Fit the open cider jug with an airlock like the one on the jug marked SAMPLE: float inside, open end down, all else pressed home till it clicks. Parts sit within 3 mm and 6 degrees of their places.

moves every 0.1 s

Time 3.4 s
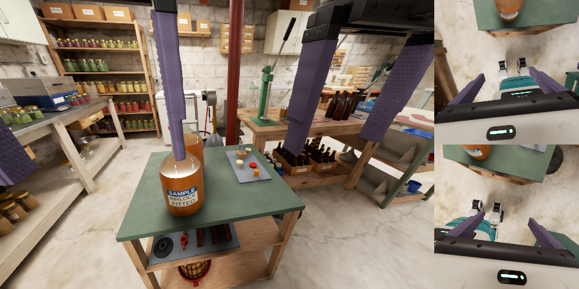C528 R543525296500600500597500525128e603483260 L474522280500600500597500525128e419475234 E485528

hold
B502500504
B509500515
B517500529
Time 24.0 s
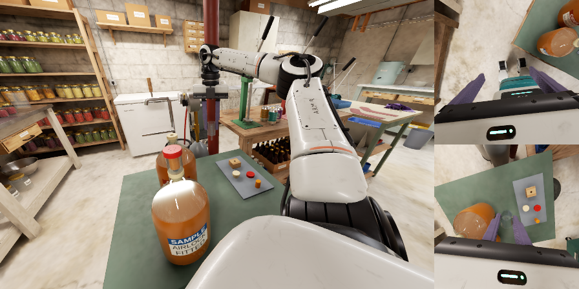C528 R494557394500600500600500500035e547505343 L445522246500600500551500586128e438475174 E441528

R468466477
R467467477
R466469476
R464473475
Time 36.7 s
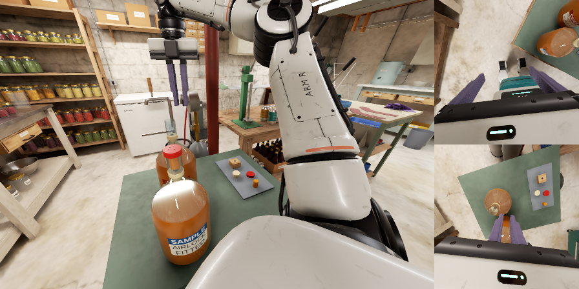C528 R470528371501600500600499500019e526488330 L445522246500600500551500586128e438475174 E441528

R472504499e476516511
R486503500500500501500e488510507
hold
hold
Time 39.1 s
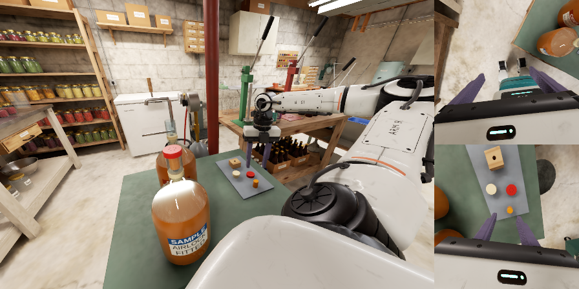C528 R544597376500600500600500500057e594516321 L445522246500600500551500586128e438475174 E441528

R508537501
R503523500
R501510500
R500502500
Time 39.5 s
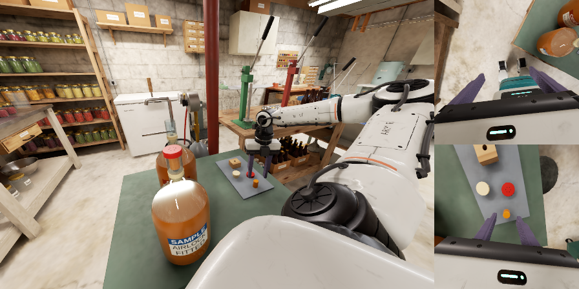C528 R546608376500600500600500500057e593518322 L445522246500600500551500586128e438475174 E441528

hold
hold
R500508500
R500516500
R500516500
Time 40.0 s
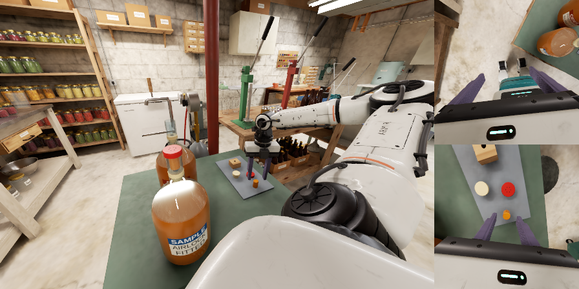C528 R546612376500600500600500500057e593518323 L445522246500600500551500586128e438475174 E441528

R500510500
R500506500
R500504500
hold
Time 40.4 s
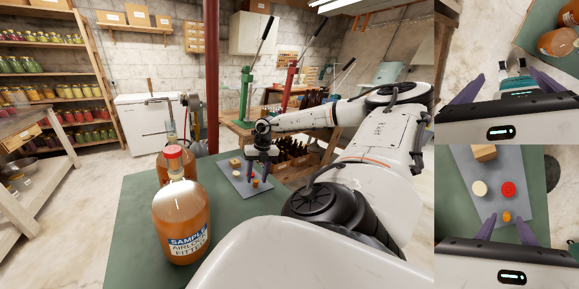C528 R546615376500600500600500500057e593519324 L445522246500600500551500586128e438475174 E441528

R500501500
R500500500500499500462
R500501500
hold
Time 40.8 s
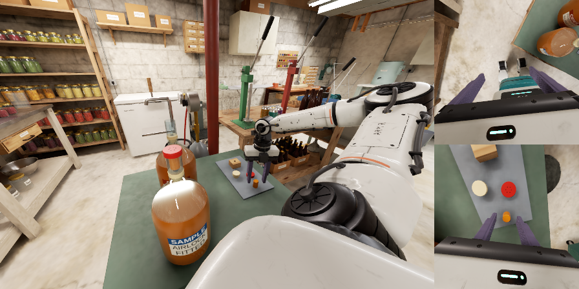C528 R546615376500600500600500501057e593519324 L445522246500600500551500586128e438475174 E441528

hold
hold
hold
R500500500500500500494
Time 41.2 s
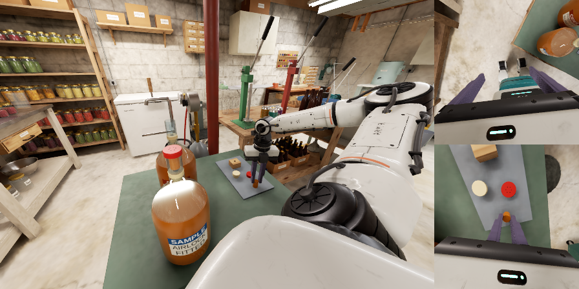C528 R546615376500600500600500501022e592519324 L445522246500600500551500586128e438475174 E441528

hold
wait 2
R498487500
R495473499
R487462499
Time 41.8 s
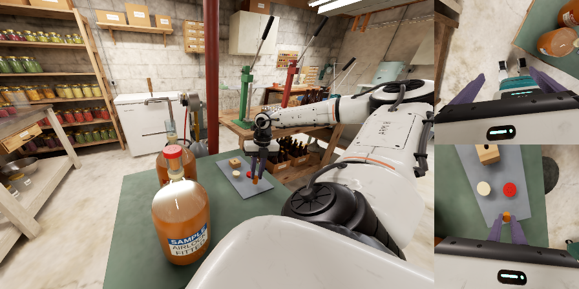C528 R544607376500600500600500501022e593518323 L445522246500600500551500586128e438475174 E441528

R479457498
R473455498
R470456498
R469457498
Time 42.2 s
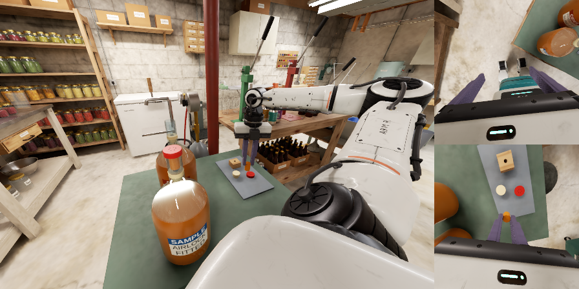C528 R532588375500600501600500501022e590517326 L445522246500600500551500586128e438475174 E441528

R468457499e484510521
R468458498e480510523
R470459498e476497519
R470458498e473483513
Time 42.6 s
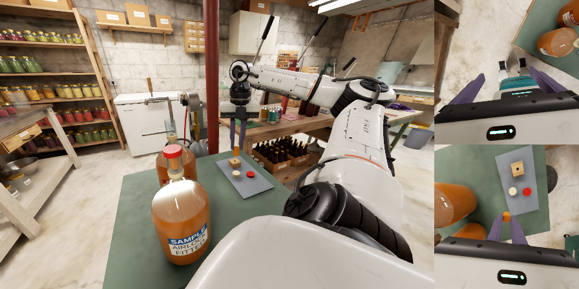C528 R519569374501600500600499501022e582518334 L445522246500600500551500586128e438475174 E441528

R469457498500501501500e470464503
R467457498e468456496
R466456499500500501500
R466457499
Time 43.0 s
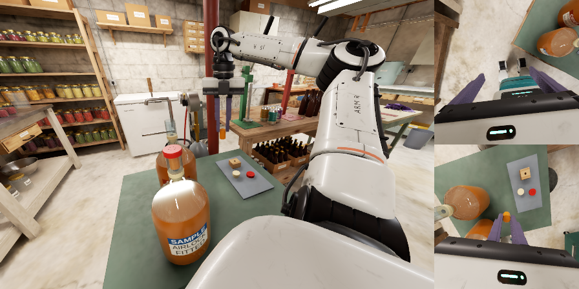C528 R505549374501600500600499500022e568501334 L445522246500600500551500586128e438475174 E441528

R466459498
R463461497
R460464498
R456471498
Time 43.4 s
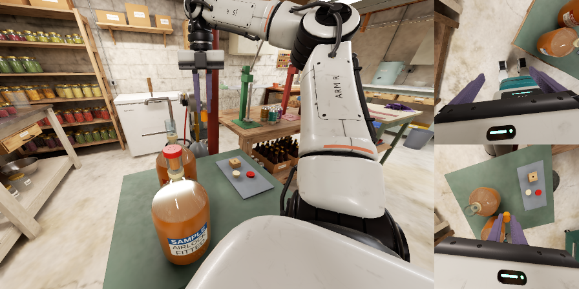C528 R488533373500600500600500500022e548490331 L445522246500600500551500586128e438475174 E441528

R453478498
R452488497
R452497497e454509504
R459504498e464518511
